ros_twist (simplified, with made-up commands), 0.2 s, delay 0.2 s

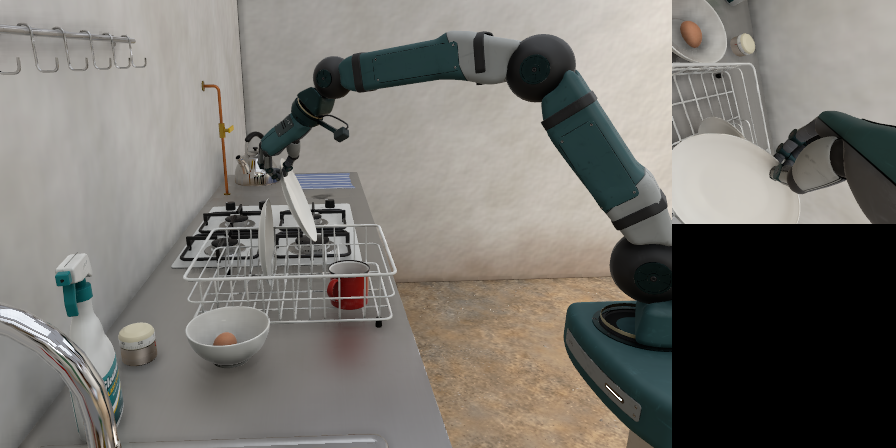R 635 -369 1209, 0 -59 -81, 97 20 -14, 0, tips 16 46 123, 23 59 124, 7 58 124. Camera 556 709 1435, -3 -95 -30, -100 3 -2

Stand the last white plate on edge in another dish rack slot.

twist: {linear: {x: 0.003, y: -0.009, z: -0.005}, angular: {x: 0.00, y: 0.00, z: 0.00}}
gripper: {position: 0.000}
thumb: {thumb_x: 0.000, thumb_y: 0.000, thumb_z: 0.000}
index: {index_x: 0.000, index_y: 0.000, index_z: 0.000}
middle: {middle_x: 0.000, middle_y: 0.000, middle_z: 0.000}
